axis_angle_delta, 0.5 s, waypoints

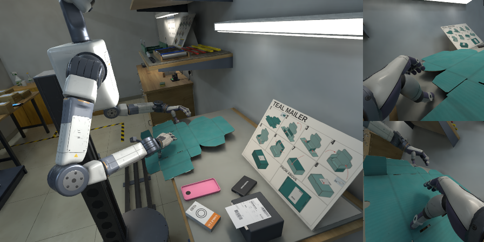R 302 -60 946, 14 44 -89, 65 64 42, 96, tips 15 -12 123, 21 106 124, 4 106 126, -13 107 122, -28 104 102. L 480 196 954, 35 -65 -67, -73 27 -63, 67, tips 15 -6 125, 21 -88 126, 4 -88 125, -12 -89 122, -28 -91 109. Base. Camera 223 -959 1540, 18 87 -45, 96 -26 -11

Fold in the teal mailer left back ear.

right position: 0.1 0.0 0.1; rotation: 0.67 -0.61 0.44 0.2; thumb: -0.1 -0.4 -0.2; index: 0.0 0.0 0.0; middle: 0.0 0.0 0.0; ring: 0.0 0.0 0.0
left position: 0.0 -2.4 -0.1; gripper: 6.8; thumb: 0.0 0.0 0.0; index: 0.0 0.0 0.0; middle: 0.0 0.0 0.0; ring: 0.0 0.0 0.0
base: 0.0 0.0 0.0
